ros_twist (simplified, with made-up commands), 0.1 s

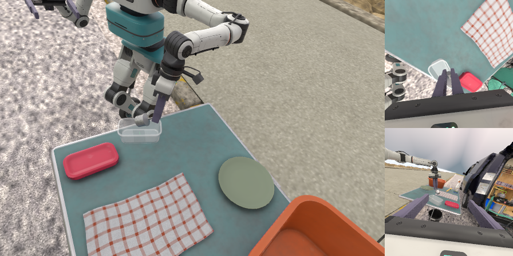R 397 -48 287, 33 94 -7, 94 -32 12, 128. L 450 500 149, 23 -7 -97, 89 42 18, 13. Camera 858 840 708, -60 -29 -74, -57 81 14

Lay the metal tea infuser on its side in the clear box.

right_twist: {linear: {x: 0.000, y: 0.000, z: 0.000}, angular: {x: 0.00, y: 0.00, z: 0.00}}
right_gripper: {position: 0.128}
left_twist: {linear: {x: 0.000, y: -0.071, z: -0.054}, angular: {x: -0.55, y: -0.10, z: 0.35}}
left_gripper: {position: 0.008}
